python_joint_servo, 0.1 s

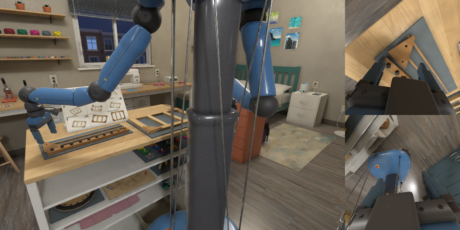R joints -4 -32 138 0 -107 4, 235 -204 115, 0 0 -100, 0 -100 0, 94. L joints 83 32 62 10 -95 -6, 182 746 88, 17 -5 -98, 96 -23 17, 81. Torso joints 747. Base. Camera -722 209 472, 94 -11 -31, -11 -99 -1
right.servo_j([-0.067, -0.555, 2.413, 0.000, -1.859, 0.071])
right.gripper.move(0.094)
left.servo_j([1.451, 0.561, 1.078, 0.174, -1.661, -0.107])
left.gripper.move(0.081)
torso.move(0.747)
base.move(0.000, 0.000, 0.000)

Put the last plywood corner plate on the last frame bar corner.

left.servo_j([1.453, 0.572, 1.060, 0.173, -1.649, -0.110])
